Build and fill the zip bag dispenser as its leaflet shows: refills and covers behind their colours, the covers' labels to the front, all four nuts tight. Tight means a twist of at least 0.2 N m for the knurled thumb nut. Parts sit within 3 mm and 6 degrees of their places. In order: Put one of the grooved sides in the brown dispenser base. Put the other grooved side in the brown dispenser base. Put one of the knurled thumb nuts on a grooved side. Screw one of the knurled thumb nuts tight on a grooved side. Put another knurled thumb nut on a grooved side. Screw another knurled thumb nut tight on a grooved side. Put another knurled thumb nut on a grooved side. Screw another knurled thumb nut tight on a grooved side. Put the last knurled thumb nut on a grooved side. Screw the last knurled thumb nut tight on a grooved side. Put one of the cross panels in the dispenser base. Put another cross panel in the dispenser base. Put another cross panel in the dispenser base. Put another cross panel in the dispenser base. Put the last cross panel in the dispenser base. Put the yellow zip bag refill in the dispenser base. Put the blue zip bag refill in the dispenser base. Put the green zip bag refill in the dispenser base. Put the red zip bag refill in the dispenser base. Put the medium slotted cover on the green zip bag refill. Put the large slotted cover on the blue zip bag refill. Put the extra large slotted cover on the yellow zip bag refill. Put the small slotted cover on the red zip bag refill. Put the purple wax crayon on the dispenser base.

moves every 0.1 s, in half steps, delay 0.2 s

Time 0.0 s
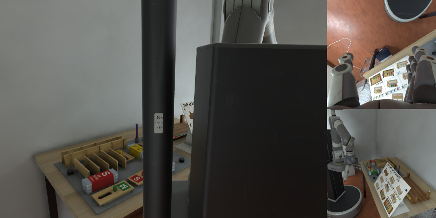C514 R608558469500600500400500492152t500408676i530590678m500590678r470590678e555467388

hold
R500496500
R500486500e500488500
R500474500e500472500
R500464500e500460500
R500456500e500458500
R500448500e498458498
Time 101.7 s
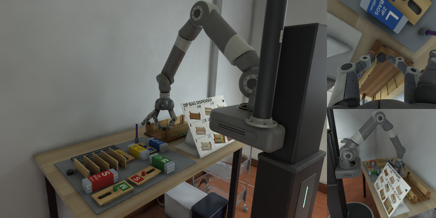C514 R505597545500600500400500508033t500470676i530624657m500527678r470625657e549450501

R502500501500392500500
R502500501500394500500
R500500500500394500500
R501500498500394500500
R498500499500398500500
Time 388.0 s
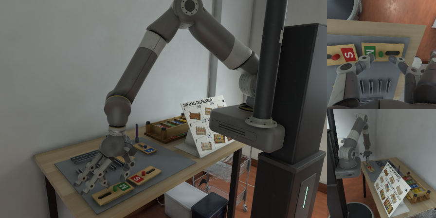C514 R461609417494600494429491430031t500472676i530625656m500526678r470624657e520460442

Rt500506498i500498502m500491497r500499501
Rt500511497i500493506m500483495r500496503
R501504498t500514495i500491508m500480492r500493506
R501502498t500496502i500505496m500508503r500502498
Rt500497502i500508493m500504503
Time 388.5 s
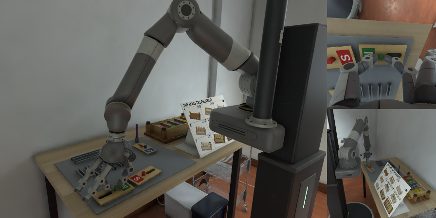C514 R461612417494600494429491430011t500480674i530617664m500515675r470620661e519462442

Rt500502500i500504496m500494499r500501500
Rt500509497i500496504m500483493r500495504
Rt500511496i500492506m500482492r500492506
R500498500t500511496i500492506m500483493r500492506
R503478503500504500500i500492506r500492506
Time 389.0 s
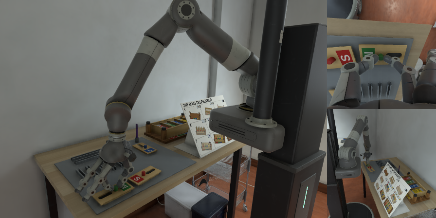C514 R461612417494600494429491430011t500481674i530618662m500515676r470617663e519462442

R504454511500508500500i500492505r500492505
R514430540500514500500i500492505r500492505
R526422573500522500500t500511496i500492505r500492505
R534430599500528500500i500492505m500483493r500492505
R538444613500530500500i500492505r500492504e554448541
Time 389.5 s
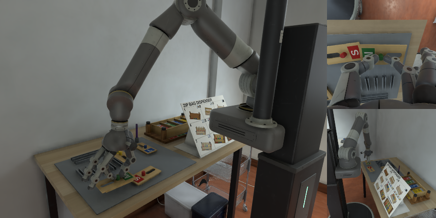C514 R464599426493600495422491439010t500481674i530606670m500515676r470606670e528451446

R541458618501532498500i500493503r500493504
R543466622501532498500r500494503
R544472625500534497500
R543476625498534499500i500498501
R543480625500536500500
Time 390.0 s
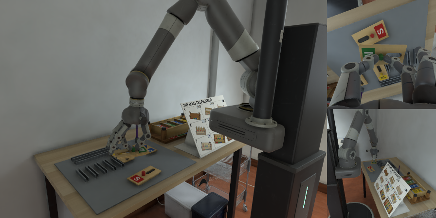C514 R475587458491600497407491465010t500481674i530596675m500515676r470596676e542440458

R544484625501536498500
R543486625501536498500
R545490626501538498500
R545492626501538498500
R543494625501536498500
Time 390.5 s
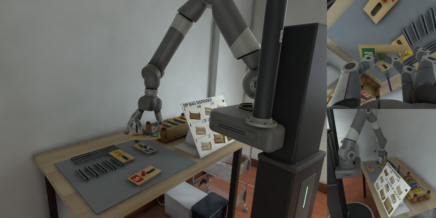C514 R487583493491600500400491499010t500481674i530595676m500515676r470595676e550436470

R543496625500536500500
R542496626500536500500
R545500626501536498500e498514537
R543502625503536500500e494518539
R542504623502534501500e495522547
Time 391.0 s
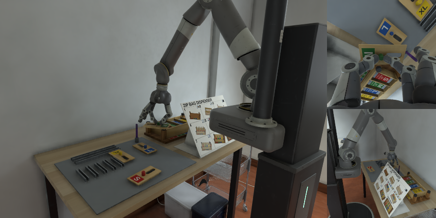C514 R499582528492600502406491534010t500481674i530595676m500515676r470595676e553438482

R544508628502534501500
R544512628501532498500
R542516623501530498500
R541522615502528501500
R537528604502524501500
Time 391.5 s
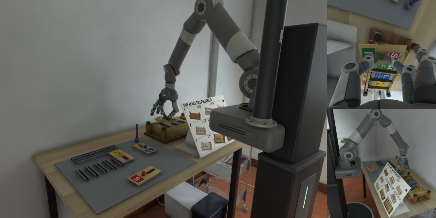C514 R511584562494600505421492561010t500481674i530595676m500515676r470595676e551447497

R526530573502518501500
R513528538503510500500
R503518515503504500500
R501508506502502501500
R500502503
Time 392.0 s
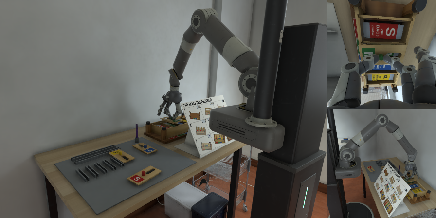C514 R517592579494600506431492572010t500481674i530595676m500515676r470595676e549456508

hold
hold
hold
hold
R500502500503502500500
R499508502
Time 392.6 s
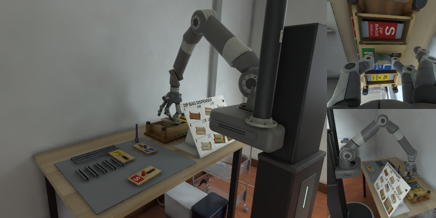C514 R517592580494600506431491572010t500481674i530595676m500515676r470595676e549456508

R499510502
R500512500
R501512498
R501512498
R500512500
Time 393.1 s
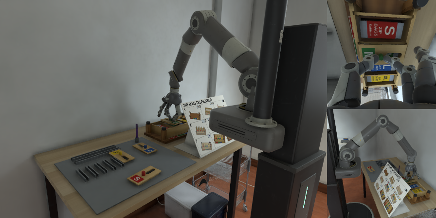C514 R517594580494600508432490573010t500481674i530595676m500515676r470595676e548457509

R500510500
hold
R500500500
hold
hold
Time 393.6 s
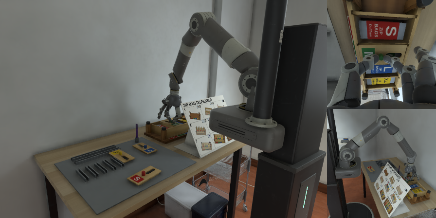C514 R517597580494600508432490573010t500481674i530595676m500515676r470595676e548458510

R502500501t500506498m500491497
Rt500501500m500499500
Rt500498500m500501500
Rt500498500m500502500
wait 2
R500492500
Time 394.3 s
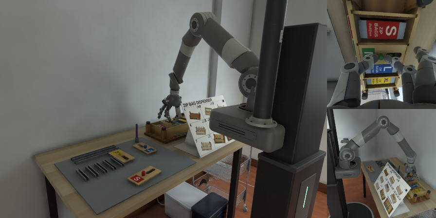C514 R517597580494600508432490573015t500479674i530595676m500517677r470595676e548458510

R500478500
R500476500i500510495m500502500r500510495
R501488498t500498501i500517491m500504501r500517491
Ri500517490m500504501r500522486
R500500500t500497501i500516489
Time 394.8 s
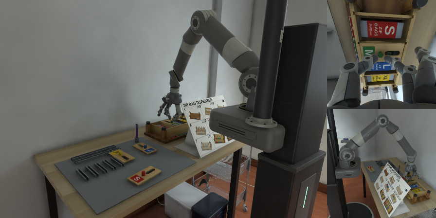C514 R517593580494599508432490573017t500478674i530604672m500519677r470604672e549456508

Ri500514490m500502500r500512490
Rt500495502i500508494m500505502r500505496
Rt500480506i500495503m500520505r500495504
Rt500455507i500481513m500540506r500481513
Rt500441500i500474516m500550502r500473516
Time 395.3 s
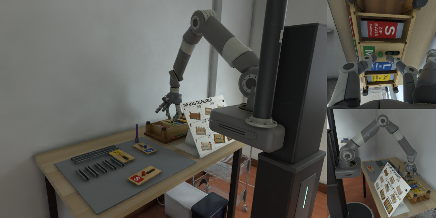C514 R517593580494600508432490573034t500471678i530620661m500528680r470620661e549456508

Rt500450495i500477513m500541497r500477513
Rt500471493i500486507m500528494
Rt500486495m500517495
R498500499
Ri500499500r500499500
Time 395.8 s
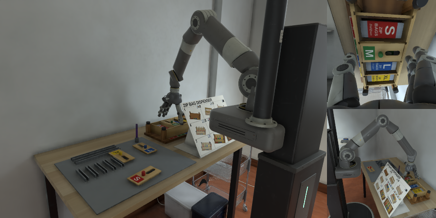C514 R517593580494600508432490573152t500411677i530591678m500586680r470591678e549456508

R494490495497512497500
R486470489492532494500
R468460477485558490500
R447464460476584488500
R435474450468600492500
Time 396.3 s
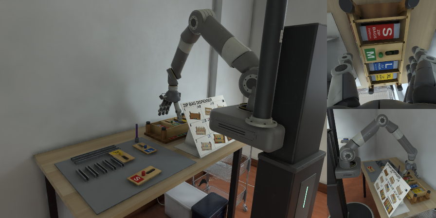C514 R514588577499600502452497587152t500407676i530590678m500590678r470590678e544457504

R433484446466606498500
R434492445465606505500
R432500441466604511500e487510494
R440506447472588513500
R457512461483560512500
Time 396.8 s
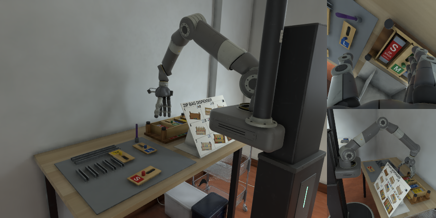C514 R495584562487596475544528585152t500407676i530590678m500591678r470590678e535463502

R476512478492536509500
R489506488495518506500
R497502495497508503500
hold
hold
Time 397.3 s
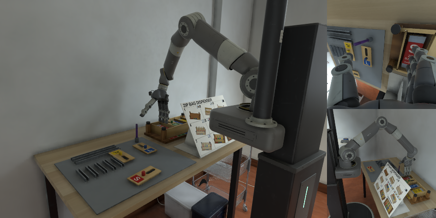C514 R488586555472592473567538564152t500407676i530590678m500591678r470590678e535462500

hold
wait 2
R503512500
R503524500
R503528500
R501526498
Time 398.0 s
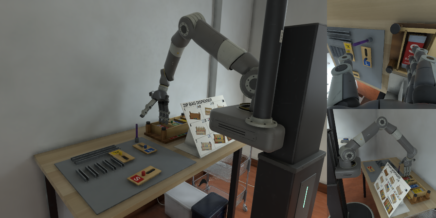C514 R489588555472592474567538564152t500407676i530590678m500591678r470590678e534463501

R501522498
R500516500
R500508500
R500506500
R497506500499500502500
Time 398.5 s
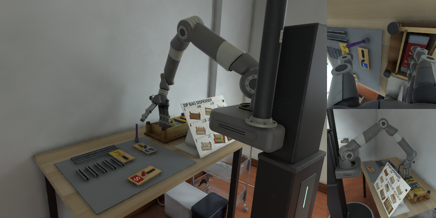C514 R489593555472592474567538564152t500407676i530590678m500591678r470590678e533466502

R495504503
R495504503
R496502505
hold
hold
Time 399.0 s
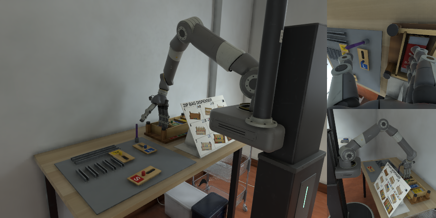C514 R488594556472593474567538564152t500407676i530590678m500591678r470591678e533467503

R500492500
R500482500
R502472501
R503470500
R500474500
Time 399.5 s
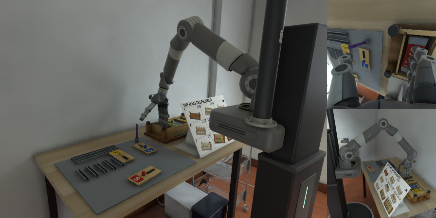C514 R488590556472592474567539564152t500407676i530590678m500591678r470591678e534465502

R498482499
R498490499
hold
hold
hold
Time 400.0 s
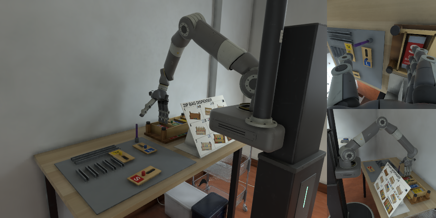C514 R488586556472592473567539564152t500407676i530590678m500591678r470591678e535462501

hold
Ri500502499r500502499
Ri500511495r500511495
Ri500520490r500523488
Ri500520489r500523487
Ri500519488r500517489
Ri500515489r500511491
Ri500511491r500508493
hold
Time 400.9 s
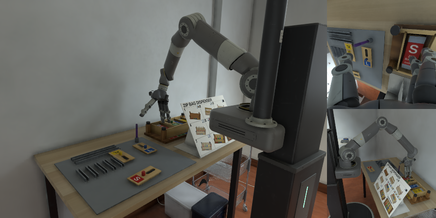C514 R488586556472592473567539564152t500407676i530616664m500591678r470618663e535462501

Rr500503497
R498494490501506498500t500508500m500491500r500505495
R497486475504520495500t500512500m500488500
R492486453508534491500t500511499m500489499
R489492434508548486500t500509499m500490499
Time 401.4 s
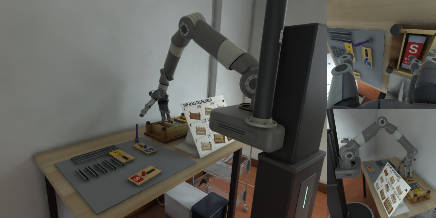C514 R488585555472593475570538561149t500412677i530622659m500585679r470619662e535460497

R488496426510556485500t500507500m500489500
R488502426507560482500t500507500m500488500e472480385
R486506428505562481500t500507500m500488500e462500385
R485512429505562478500t500507500m500488500
R485518429500566477500t500507500m500488500
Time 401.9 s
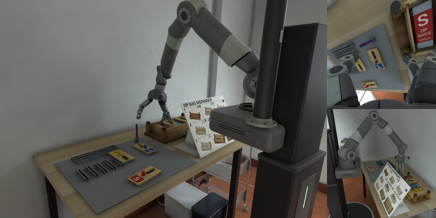C514 R485584537477597494595524521117t500426676i530622659m500566678r470619662e528453469

R485526429498568478500t500508499m500488500
R484532428496570476500t500509499m500488500
R484550431492572478500t500509500m500488500
R486564440488570480500t500510500m500488500
R493558467490554484500t500510500m500488500
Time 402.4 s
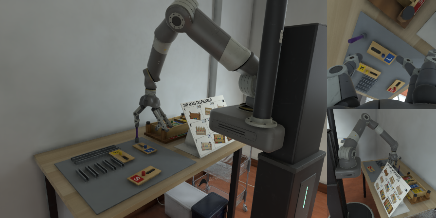C514 R481591518497600501591503458088t500437676i530622659m500548678r470619662e516466443

R497540488493532492500t500510500m500488500
R501522496497516497500t500510500m500488500
R500510500498506499500t500512500m500488500
Rt500512500m500495500
R500500500t500512500m500495500
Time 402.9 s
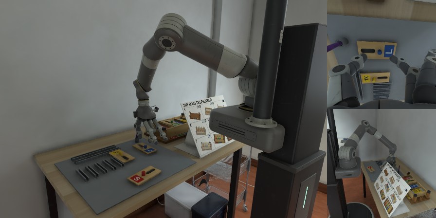C514 R480602511506600494569491428056t500451676i530622659m500530678r470619662e510478441

R500498500499500502500t500512500
R502500501t500512500
Rt500512500
Rt500505498i500501499m500491497r500505496
Rt500503500i500503498m500500499r500506495
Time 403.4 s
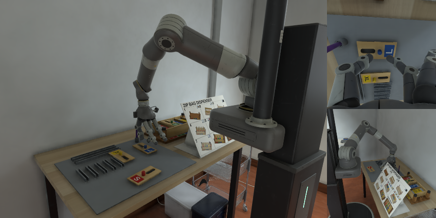C514 R480603511506600494569491428032t500468676i530622659m500523678r470619662e510477441

Rt500504499i500502498m500495499r500505496
R500502500t500502501i500502498m500504502r500503497
R498518499t500503499i500500499m500497499r500501499
R497536500t500501501i500501499m500504501r500501499
R497544500
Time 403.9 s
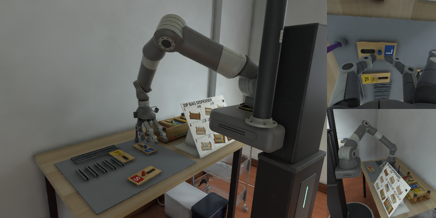C514 R480603511506600494569491428022t500474676i530624658m500520678r470624658e509478441

R500540500
R502522501
R500506500
hold
hold
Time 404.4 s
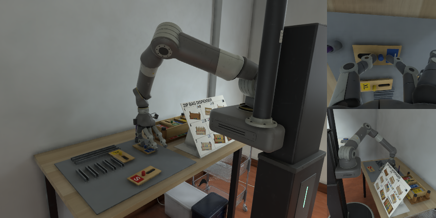C514 R480612511506600494569491428025t500475676i530625657m500523678r470624657e507484443

Rt500506500m500495500
hold
Rt500506500m500495500
Rt500506500m500495500
Rt500506500m500495500
Rt500504498i500499501m500495498
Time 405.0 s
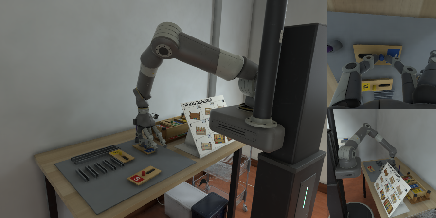C514 R480612511506600494569491428014t500481676i530625657m500518678r470624657e507483443

Rt500508496i500494505m500487494r500495504
Rt500513494i500493506m500479490r500493506
R503488497t500514494i500492506m500478490r500492506
R507468495t500514494i500492506r500492506
R518444507i500492506r500492506
R531422528i500492505r500492505
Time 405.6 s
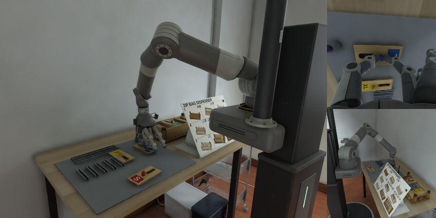C514 R480610510506600494569491428010t500483676i530617663m500516678r470617663e508481442

R542418557i500492505r500492505
R546430586i500492505r500492505
R543446606i500492505r500492505
R539458614i500492504r500492505
R538468615i500493503r500494503
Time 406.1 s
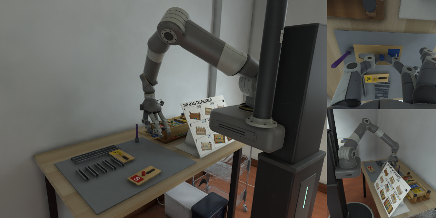C514 R490591525506600494569492428010t500483676i530605671m500516678r470605671e513470452

R539476618
R542484621i500496502r500498501
R543488622r500497501
R546494619
R547498617
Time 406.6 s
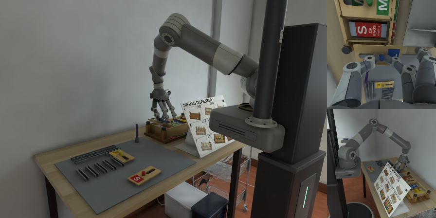C514 R501584557506600493569491428010t500483676i530595676m500516678r470597676e515473478

R554504615
R560510610
R569522589
R580532559
R574532526
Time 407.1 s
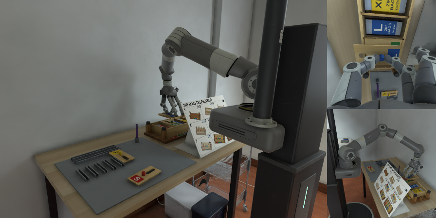C514 R515585588507600493569490428010t500483676i530594677m500516678r470594676e523483503

R549524496
R523514485
R510506488
hold
R504500501
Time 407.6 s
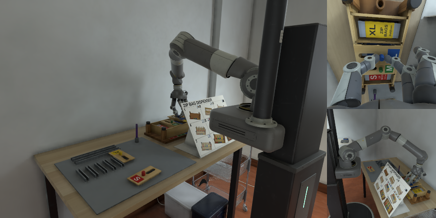C514 R529592592506600493569491428010t500483676i530594677m500516678r470594676e525482506

hold
hold
hold
R498500499
hold
hold
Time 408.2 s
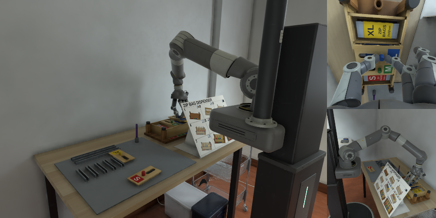C514 R530592592506600494569491428010t500483676i530594677m500516678r470594676e525482506

hold
R499506502502500501500
R497512503502502504500
R499514502
R502512501
R500512500
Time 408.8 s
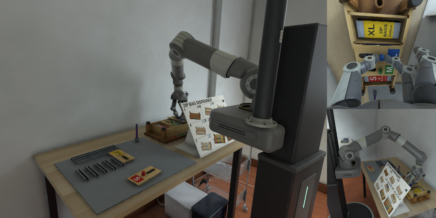C514 R529594592504600494568493427010t500483676i530594677m500516678r470594676e525483507

R500512500
R500510500
R500508500
hold
R500502500
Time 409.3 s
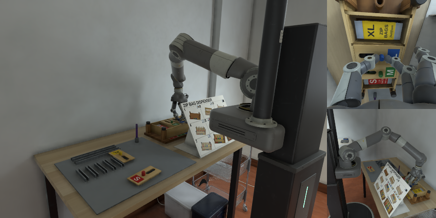C514 R529597592504600494569493428010t500483676i530594677m500516678r470594676e525485508

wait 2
Rt500511496m500483494
Rt500504499m500494498
Rt500499500m500501500
Rt500498500m500502500
Rt500497500m500503500
Rt500496500m500504500
Rt500494500i500515492m500505500r500515492
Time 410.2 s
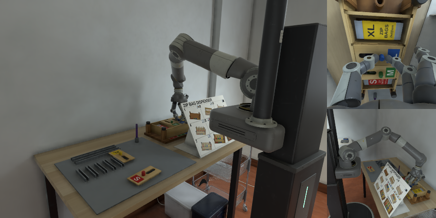C514 R529597592504600494569493428015t500481676i530594677m500519678r470594676e525485508

Ri500517491m500503500r500517491
Ri500520488m500501500r500517490
Ri500516489r500516489
R498496499i500512490r500513490
R495480493i500508494r500509493e494492488
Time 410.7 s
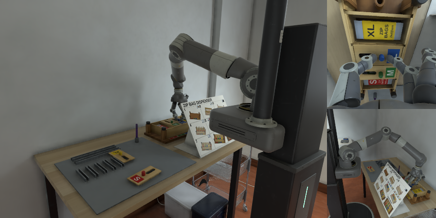C514 R529598592504600494569493428025t500475676i530616664m500523678r470615665e525485508

R487466482
R462466452500498500500i500503498r500503497
R439474423
R424482403
R422488399
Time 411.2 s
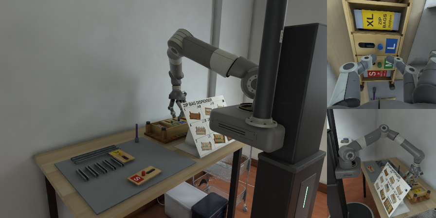C514 R521591582504600495569493428025t500475676i530625657m500523678r470624657e521479497

R422494399
R421496398497498497500
R421498398
R421500398
R419502396
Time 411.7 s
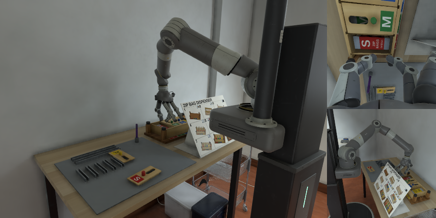C514 R500589554505600494570492429025t500475676i530625657m500523678r470625657e514473473

R419504396498498499500
R421506398
R421508398
R421510398
R421514398e491524431
